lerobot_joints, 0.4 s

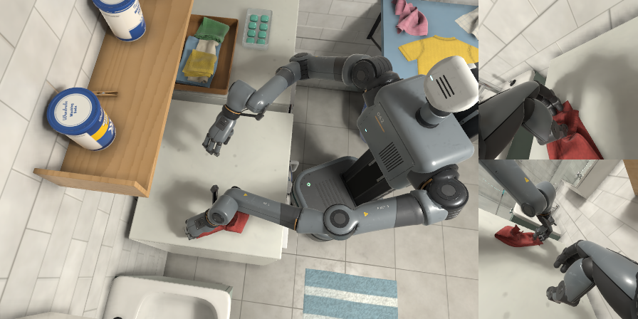R joints 22 48 -11 116 55 -70 5, 607 -223 995, 16 9 -98, 84 52 19, 40, tips 17 19 123, 26 75 124, 6 75 124, -15 75 121. L joints 79 11 -83 38 61 -51 55, 770 -3 870, -5 0 -100, -100 0 5, 27, tips 16 -25 123, 25 -69 124, 6 -69 124, -15 -69 121. Torso joints 639. Base. Camera 692 213 2095, -11 -31 -94, -94 34 0
{"right_j1.pos": 22.5, "right_j2.pos": 47.6, "right_j3.pos": -11.0, "right_j4.pos": 115.9, "right_j5.pos": 54.8, "right_j6.pos": -70.3, "right_j7.pos": 4.8, "right_grip.pos": 41, "right_thumb_x.pos": 16.9, "right_thumb_y.pos": 18.9, "right_thumb_z.pos": 123.4, "right_index_x.pos": 26.1, "right_index_y.pos": 74.8, "right_index_z.pos": 124.4, "right_middle_x.pos": 5.6, "right_middle_y.pos": 75.1, "right_middle_z.pos": 124.5, "right_ring_x.pos": -15.1, "right_ring_y.pos": 75.1, "right_ring_z.pos": 121.0, "left_j1.pos": 78.6, "left_j2.pos": 11.0, "left_j3.pos": -82.6, "left_j4.pos": 37.9, "left_j5.pos": 60.8, "left_j6.pos": -51.4, "left_j7.pos": 55.3, "left_grip.pos": 28, "left_thumb_x.pos": 16.2, "left_thumb_y.pos": -25.1, "left_thumb_z.pos": 122.9, "left_index_x.pos": 25.5, "left_index_y.pos": -68.6, "left_index_z.pos": 124.4, "left_middle_x.pos": 5.6, "left_middle_y.pos": -68.7, "left_middle_z.pos": 124.2, "left_ring_x.pos": -14.6, "left_ring_y.pos": -69.4, "left_ring_z.pos": 121.0, "t1.pos": 639.3, "forward.pos": 0.0, "left.pos": 0.0, "turn_left.pos": 0.0}

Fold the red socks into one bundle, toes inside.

{"right_j1.pos": 23.0, "right_j2.pos": 47.7, "right_j3.pos": -10.9, "right_j4.pos": 115.7, "right_j5.pos": 55.1, "right_j6.pos": -70.7, "right_j7.pos": 4.9, "right_grip.pos": 41, "right_thumb_x.pos": 17.0, "right_thumb_y.pos": 18.0, "right_thumb_z.pos": 123.5, "right_index_x.pos": 26.2, "right_index_y.pos": 74.8, "right_index_z.pos": 124.4, "right_middle_x.pos": 5.6, "right_middle_y.pos": 74.8, "right_middle_z.pos": 124.4, "right_ring_x.pos": -15.2, "right_ring_y.pos": 75.1, "right_ring_z.pos": 120.9, "left_j1.pos": 79.2, "left_j2.pos": 12.3, "left_j3.pos": -84.8, "left_j4.pos": 40.4, "left_j5.pos": 62.1, "left_j6.pos": -51.5, "left_j7.pos": 57.0, "left_grip.pos": 0, "left_thumb_x.pos": 19.3, "left_thumb_y.pos": -51.7, "left_thumb_z.pos": 114.9, "left_index_x.pos": 24.4, "left_index_y.pos": -53.2, "left_index_z.pos": 119.8, "left_middle_x.pos": 5.6, "left_middle_y.pos": -60.4, "left_middle_z.pos": 121.6, "left_ring_x.pos": -14.4, "left_ring_y.pos": -62.4, "left_ring_z.pos": 121.0, "t1.pos": 635.2, "forward.pos": 0.0, "left.pos": 0.0, "turn_left.pos": 0.0}
